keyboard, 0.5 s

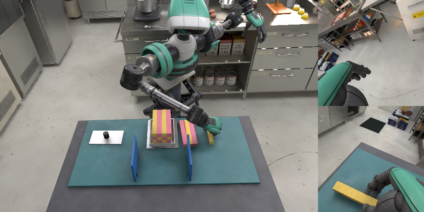R 200 887 821, -8 93 36, 100 7 5, 15, tips 14 32 124, 23 61 125, 6 62 125, -10 42 56, -22 42 51. L 508 683 1340, 0 100 0, -66 0 75, 96, tips 15 12 123, 21 -106 124, 4 -106 125, -13 -107 122, -28 -104 102. Base. Camera 933, -3 66 75, 100 5 0

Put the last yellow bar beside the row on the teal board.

R> f6 x15 thumb -1 -5 1 index 1 3 0 middle 0 2 1
